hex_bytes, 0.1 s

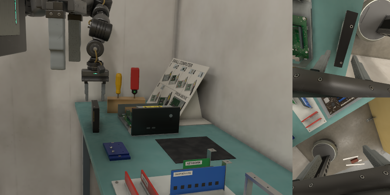R -129 50 508, 0 100 0, 3 0 -100, 110. L -207 289 1266, 0 100 0, -98 0 -22, 56. Base. Camera 411, 1 21 98, 100 -4 0

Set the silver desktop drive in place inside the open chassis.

8008008008008008000007A38028B28008008007E2800800800
